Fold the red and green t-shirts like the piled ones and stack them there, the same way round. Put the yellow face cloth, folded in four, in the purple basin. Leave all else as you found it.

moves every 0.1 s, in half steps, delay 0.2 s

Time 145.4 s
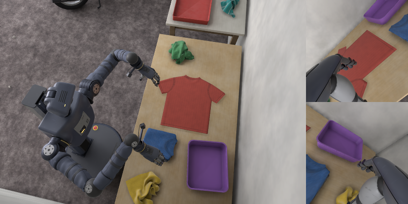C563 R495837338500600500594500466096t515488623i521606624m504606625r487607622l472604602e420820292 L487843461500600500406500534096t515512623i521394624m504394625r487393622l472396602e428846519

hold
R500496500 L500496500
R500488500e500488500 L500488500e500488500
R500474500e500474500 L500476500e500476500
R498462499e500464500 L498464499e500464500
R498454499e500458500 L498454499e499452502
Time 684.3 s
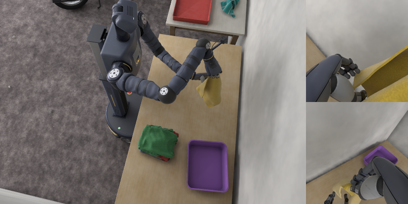C563 R586789444528591529536517409000t515537625i521550625m503552626r487547622l473549610e513765395 L593846454556517419418500443041t515481624i521425626m504424625r487424622l472422609e504865542

L508500502t500496500i500506500m500504500r500506500l500504500
L508500502t500496500i500506500m500504500r500506500l500505500
L508500502t500496500i500506500m500504500r500506500l500505500
Lt500496500i500506500m500504500r500506500l500505500
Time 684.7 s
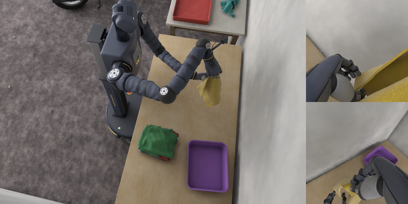C563 R586789444528591529536517409000t515537625i521550625m503552626r487547622l473549610e513765395 L594846454556517419418500443032t515478624i521432626m504428625r487431622l472426609e505864542

Lt499496500i500506500m500504501r500506500l500505500
Lt499495500i500506500m500504501r500506500l500505500
Lt500495500i500506500m500505500r500506500l500506500
Lt500495500i500506500m500506500r500506500l500506500
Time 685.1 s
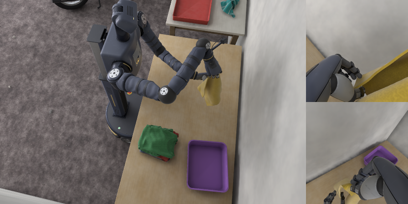C563 R586789444528591529536517409000t515537625i521550625m503552626r487547622l473549610e513765395 L595846455556517419418500443021t515472624i521440626m504434626r487439622l472433609e506864542

Lt500495500i500507500m500506500r500506500l500506500
Lt500495500i500507499m500506500r500506499l500506500
Lt500495500i500507498m500506499r500506499l501506500
Lt500495500m500506500r500506500l501506500
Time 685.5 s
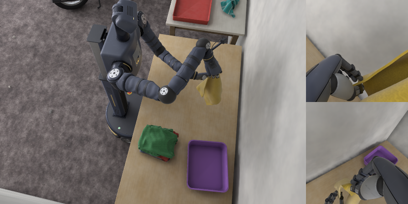C563 R586789444528591529536517409000t515537625i521550625m503552626r487547622l473549610e513765395 L595846455556517419418500443008t515466625i521447626m504441626r487447622l472440609e506864542

Lt500494500m500505500l500506500
Lt500492499m500505500l500506500
Lt500496499i499503499m500506499
Lt500494498i499503499m500501499
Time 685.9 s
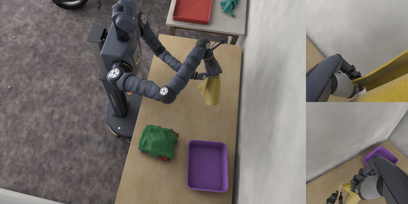C563 R586789444528591529536517409000t515537625i521550625m503552626r487547622l473549610e513765395 L595846455556517419418500443001t515464626i522448626m504447626r487453622l472448610e506864542

Lt502480493i498511496m500504497
Lt504468486i498517493m501507496
Lt505461480i498522490m501510495
hold
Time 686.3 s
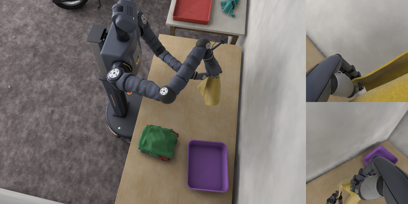C563 R586789444528591529536517409000t515537625i521550625m503552626r487547622l473549610e513765395 L595846455556517419418500443000t514462625i521448626m504449625r487454622l472451610e506864542

Lm501509495
Lm501509495
hold
hold
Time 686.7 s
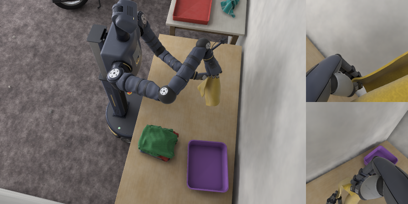C563 R586789444528591529536517409000t515537625i521550625m503552626r487547622l473549610e513765395 L595846455556517419418500443000t514460624i521447626m504450625r487454622l472451610e506864542

hold
hold
hold
hold
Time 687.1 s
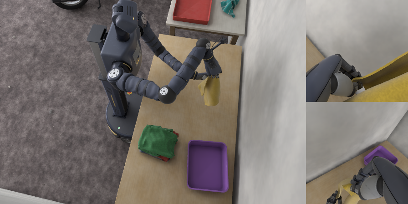C563 R586789444528591529536517409000t515537625i521550625m503552626r487547622l473549610e513765395 L595846455556517419418500443000t514460624i521447626m504450625r487454622l472451610e506864542

hold
hold
hold
hold
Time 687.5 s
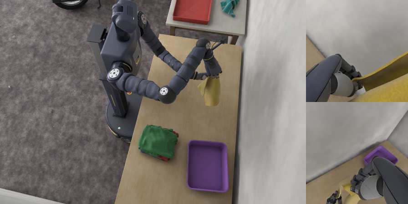C563 R586789444528591529536517409000t515537625i521550625m503552626r487547622l473549610e513765395 L595846455556517419418500443000t514460624i521447626m504450625r487454622l472451610e506864542

hold
hold
hold
hold
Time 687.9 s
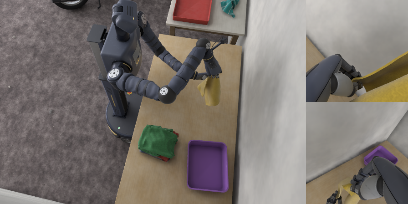C563 R586789444528591529536517409000t515537625i521550625m503552626r487547622l473549610e513765395 L595846455556517419418500443000t514460624i521447626m504450625r487454622l472451610e506864542

hold
hold
hold
hold
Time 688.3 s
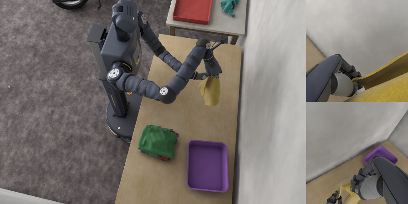C563 R586789444528591529536517409000t515537625i521550625m503552626r487547622l473549610e513765395 L595846455556517419418500443000t514460624i521447626m504450625r487454622l472451610e506864542

hold
hold
hold
hold
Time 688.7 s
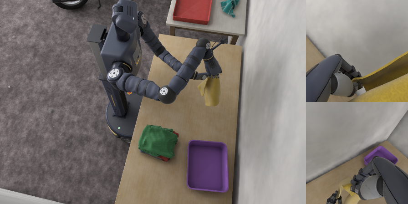C563 R586789444528591529536517409000t515537625i521550625m503552626r487547622l473549610e513765395 L595846455556517419418500443000t514460624i521447626m504450625r487454622l472451610e506864542

hold
hold
hold
hold
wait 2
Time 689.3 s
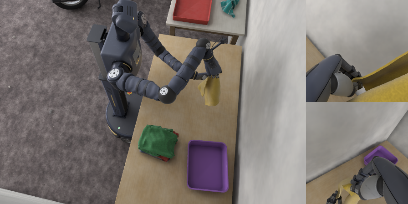C563 R586789444528591529536517409000t515537625i521550625m503552626r487547622l473549610e513765395 L595846455556517419418500443000t514460624i521447626m504450625r487454622l472451610e506864542

R498500499498496499500 L500498504503502502500
R498500496498492499500 L498496511509504505500
R495500492497488501500 L500492516512506507500
R493500491495482501500 L499488521516508509500
R492502490493478500500 L497486524518510513500
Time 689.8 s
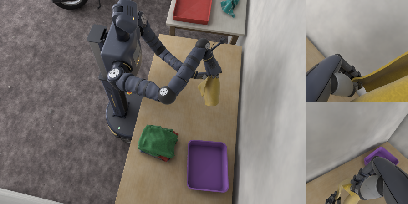C563 R586789444528592529539516410000t515537625i521550625m503552626r487547622l473549610e513765394 L595846456555520419417500444000t514460624i521447626m504450625r487454622l472451610e507863544

R490504489493476500500 L495486527522512513500e540472547
R489506491493474500500 L494486529522514513500e542468548
R489506491493474500500 L494486529522514513500e537468543
R486506492491474499500 L493484528523514511500e535468539
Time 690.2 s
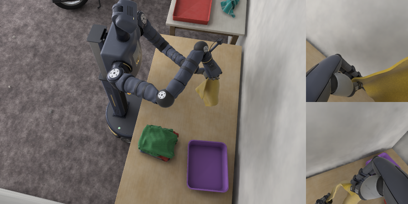C563 R584790442523593528553513416000t515537625i521550625m503552626r487547622l473549610e511766390 L595844461547536419413500450000t514460624i521447626m504450625r487454622l472451610e514859552

R484506491491472499500 L491482527523516509500e533466538
R484508491494472499500 L488484528523516509500e531464539
R483510493494472499500 L489484531523516509500
R481514493494472499500 L487482530522516506500
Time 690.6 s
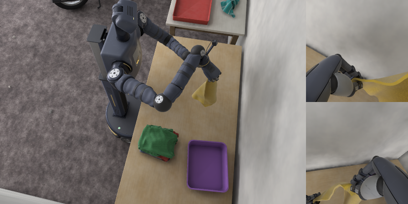C563 R581792440517595526569507428000t515537625i521550625m503552626r487547622l473549610e507768385 L592841467535552422409501460000t514460624i521447626m504450625r487454622l472451610e522852560

R481516493494472499500 L485482529523518504500
R479516492495472497500 L485482529523518504500
R478516494495472497500 L484480528522518502500
R477518496495472497500 L482482527522516502500
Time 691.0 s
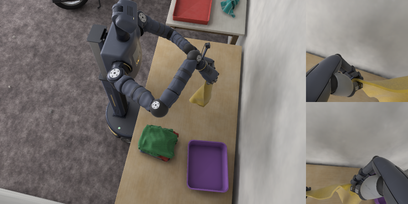C563 R578794438513596525581504442000t514537625i521550625m503552626r487547622l473549610e503771378 L590838473524565428405502470000t514460624i521447626m504450625r487454622l472451610e527844568

R477518496496472500500 L480482526522516502500
R479520497496472500500e475512476 L481482524522516502500
R478522498497470501500 L479484520521516501500
R477522500497470501500 L478484522521516501500
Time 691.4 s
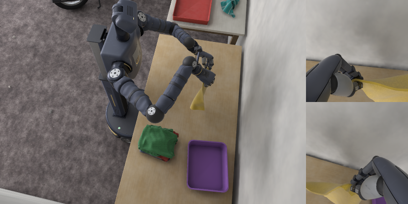C563 R572799437509597523593500462000t514537625i521550625m503552626r487547622l473549610e498775373 L585835480514578439401505484000t514460624i521447626m504450625r487454622l472451610e531837573

R477522500497472501500 L475482523522516499500
R476524502497472501500 L475482523520516498500
R476526502496472500500 L474484520520516498500
R473530503496472500500 L473484519520516498500
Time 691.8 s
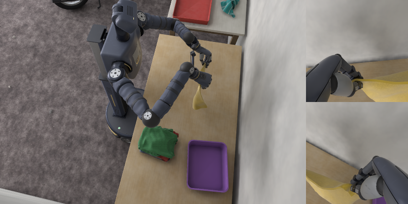C563 R567804437504597522599500484000t514537625i521550625m503552626r487547622l473549610e493778368 L580831486508587451400507497000t514460624i521447626m504450625r487454622l472451610e533831577

R473530503496472500500 L471486518520516498500
R471532502495472501500 L470486515520516498500
R470532503495472501500 L470486512520516498500
R466536506496472500500 L466486510518516497500
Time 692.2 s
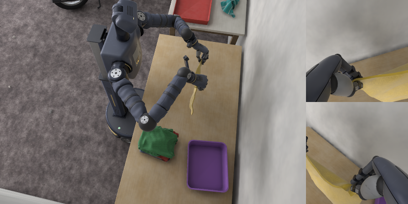C563 R562809437500598520600499502000t514537625i521550625m503552626r487547622l473549610e488783365 L575829490505592462401508508000t514460624i521447626m504450625r487454622l472451610e535826580

R464540506494472499500 L464488509518518497500
R465538505494476499500e478512487 L467490509518516497500
R469534505494478499500e479506488 L470490508516514496500
R476528505495484497500 L476494505511512497500
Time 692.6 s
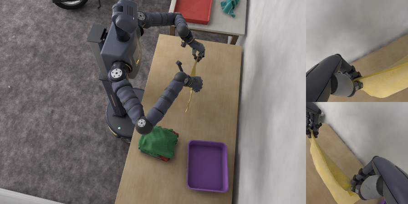C563 R555817438497599515597500523000t514538625i521550625m503552626r487547622l473549610e484787362 L568826493504597475403509521000t514460625i521447626m504450625r487454622l472451610e537822581

R482520503497490498500 L484496504507508500500
L494498503504504500500
R498502499499498502500 L497498501
R500500500
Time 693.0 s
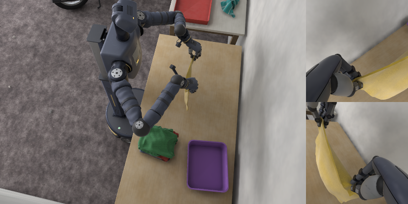C563 R549824439497599510593499538000t514538625i521549625m503552626r487547622l473549610e480788360 L562824495504599485406509532000t514460624i521447626m504450625r487454622l472451610e538819581

L500500500
hold
hold
hold
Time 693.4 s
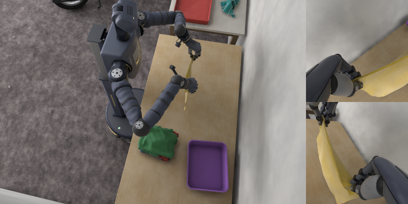C563 R549824439496599510592500539000t514538625i521549625m503552626r487547622l473549610e481788360 L561824495504599486406508533000t514460624i521447626m504450625r487454622l472451610e538818581

hold
hold
hold
hold
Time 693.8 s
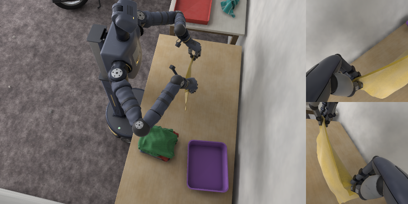C563 R548824439496599510592500539000t514538625i521549625m503552626r487547622l473549610e481788360 L561824495504599486406508533000t514460624i521447626m504450625r487454622l472451610e538818581

hold
hold
hold
hold
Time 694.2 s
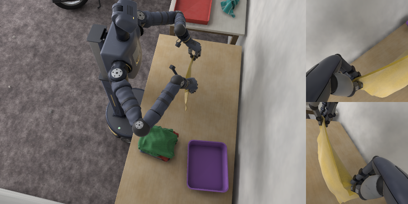C563 R549824439496599510592500539000t514538625i521549625m503552626r487547622l473549610e481788360 L561824495504599486406508533000t514460624i521447626m504450625r487454622l472451610e538818581

hold
hold
hold
hold
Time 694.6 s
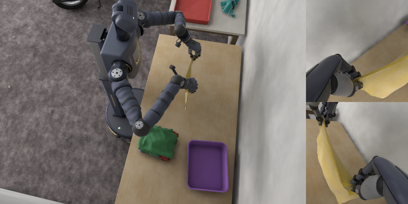C563 R549824439496599510592500539000t514538625i521549625m503552626r487547622l473549610e481788360 L561824495504599486406508533000t514460624i521447626m504450625r487454622l472451610e538818581

hold
hold
hold
hold
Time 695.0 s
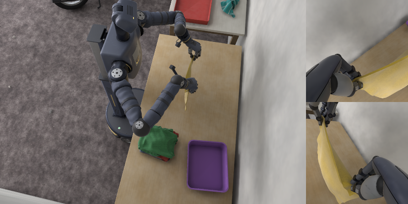C563 R549824439496599510592500539000t514538625i521549625m503552626r487547622l473549610e481788360 L561824495504599486406508533000t514460624i521447626m504450625r487454622l472451610e538818581

hold
hold
hold
hold
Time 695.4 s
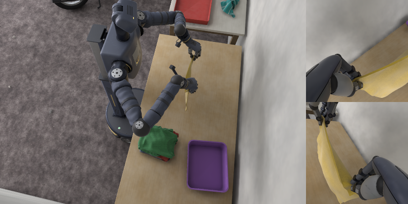C563 R549824439496599510592500539000t514538625i521549625m503552626r487547622l473549610e481788360 L561824495504599486406508533000t514460624i521447626m504450625r487454622l472451610e538818581

hold
hold
hold
hold
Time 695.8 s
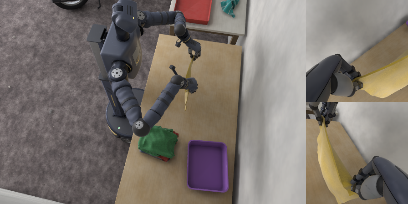C563 R549824439496599510592500539000t514538625i521549625m503552626r487547622l473549610e481788360 L561824495504599486406508533000t514460624i521447626m504450625r487454622l472451610e538818581

R503506499 L504506500
R508514498 L508514498
R514524496 L514522496501500503500
R519528495 L521528496
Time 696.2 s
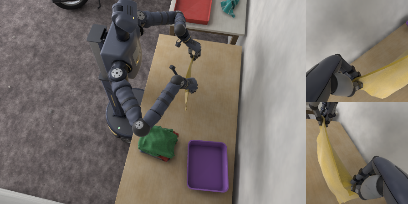C563 R549825439496599510592500539000t514538625i521549625m503552626r487547622l473549610e481788361 L562825495504599486406508533000t514460624i521447626m504450625r487454622l472451610e538819581

R525534494 L526534495501500503500
R527538493 L529538494501500503500
R530538492 L532538493501500503500
R533536491 L534538494500500504500
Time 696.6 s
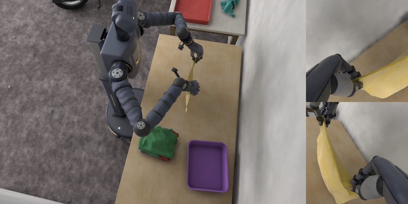C563 R552830439496599510592500539000t514538625i521549625m503552626r487547622l473549610e482791361 L565830494502599487406507533000t514460624i521447626m504450625r487454622l472451610e537821581

R536536491 L535536492501500505500
R536534491 L537534492e504504493
R537534492e517510510 L537534492501500503500
R537534492 L539532493501500503500
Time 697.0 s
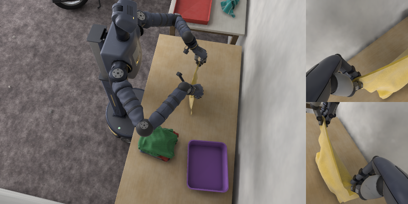C563 R560839436496599510592500539000t514538625i521549625m503552626r487547622l473549610e485795363 L573839492498599487406503533000t514460624i521447626m504450625r487454622l472451610e536824580

R537532492 L539532493
R536534491 L536534494500500500500
R535534492 L535534492
R535536492 L535534492
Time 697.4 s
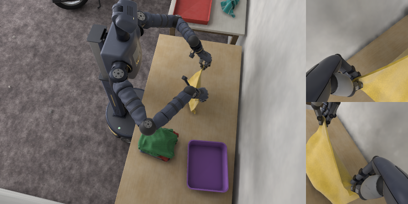C563 R568847435496599510592500539000t514538625i521549625m503552626r487547622l473549610e489798365 L581847490496599488406500533000t514460624i521447626m504450625r487454622l472451610e537826577

R536534491 L536534494
R536534491 L536534494
R535534492 L536534494
R536536491 L535534492t505464481
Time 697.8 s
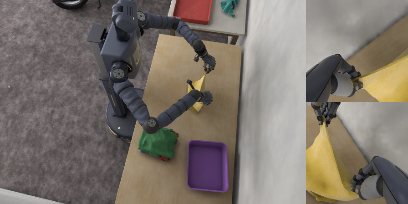C563 R576854433495599510592500539000t514538625i521549625m503552626r487547622l473549610e493801368 L589854488496599488406500533000t514460624i521447626m504450625r487454622l472451610e537828574

R536534491 L535534492
R536534491 L537534492
R536534491 L537534492
R536534494 L536534494
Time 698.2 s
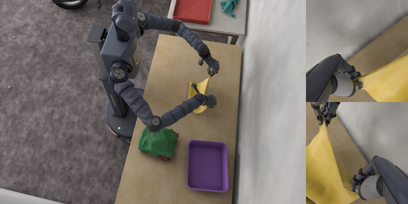C563 R583861431496599510592500539000t514538625i521549625m503552626r487547622l473549610e497805373 L596861487496599488406500533000t514460624i521447626m504450625r487454622l472451610e537830570

R536534494e523510525 L536534494
R536534491 L536532494
R533528491 L532530493
R527526493 L527526493
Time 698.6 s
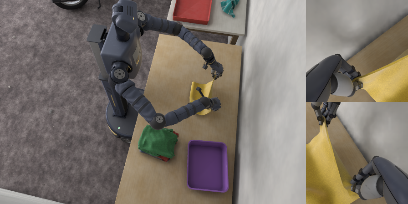C563 R592870429496599510592500539000t514538625i521549625m503552626r487547622l473549610e502809378 L605870485496599488406500533000t514460624i521447626m504450625r487454622l472451610e538831565

R522520494 L521518496
R514514496 L514510496
R505506499 L507506500
hold
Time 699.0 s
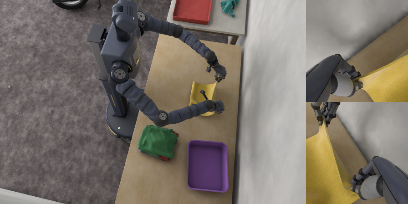C563 R598875428496599510592500539000t514538625i521549625m503552626r487547622l473549610e506812383 L611875483496599488406500533000t514460624i521447626m504450625r487454622l472451610e539832560

hold
L500498500
R500498500 L500498500
R496492500 L495492501
R490484501 L489484503
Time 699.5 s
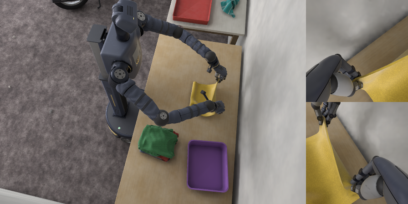C563 R599876427496599510592500539000t514538625i521549625m503552626r487547622l473549610e506812384 L612876483496599488406501533000t514460624i521447626m504450625r487454622l472451610e539832559

R482474503 L484474504
R476466505 L478466506e503488523
R471460506 L471460506
R468456507 L467456509
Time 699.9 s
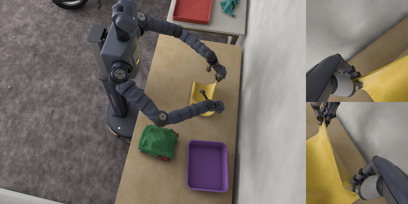C563 R597873428496599510592500538000t514538625i521549625m503552626r487547622l473549610e505811382 L610873484497599488406501533000t514460624i521447626m504450625r487454622l472451610e539832561

R465454508 L465454508
R465454508e482472475 L465454508
R465456508500498500500 L465456508501500503500
R464458506 L465456508
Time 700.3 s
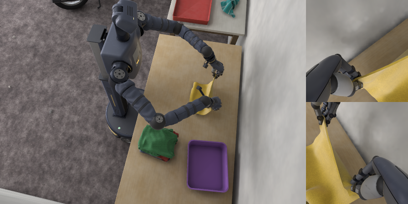C563 R590864429496599510592500538000t514538625i521549625m503552626r487547622l473549610e501807376 L603864485497599488406501533000t514460624i521447626m504450625r487454622l472451610e539829567

R464458506 L465456508
R463456508 L464456509
R462456510499500502500 L463456508
R463456508 L462456510501500503500
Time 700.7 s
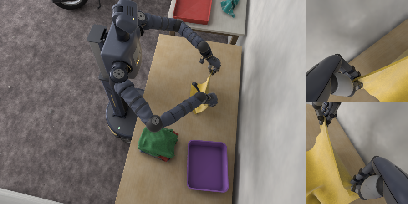C563 R583856431497599510592499539000t514538625i521549625m503552626r487547622l473549610e496801371 L597855487496599488405500533000t514460624i521447626m504450625r487454622l472451610e539827571

R463456508499500502500 L462456510502500504500
R461456507500500504500 L463456508
R460458509e489474491 L461458507502502504500
R460460509498500503500 L460460509501500505500
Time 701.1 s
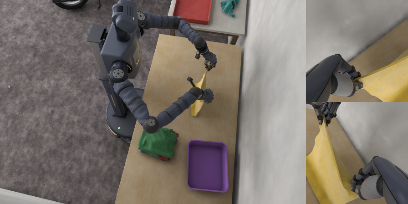C563 R575846433496600509592500539000t514538625i521549625m503552626r487547622l473549610e492797367 L589846489495599488405499532000t514460624i521447626m504450625r487454622l472451610e539824574

R457464510497500505500 L459462511501500505500
R457468510 L457466510
R456472511500498504500 L454472510502502504500e503484511
R453474509499498506500 L453476509501500505500
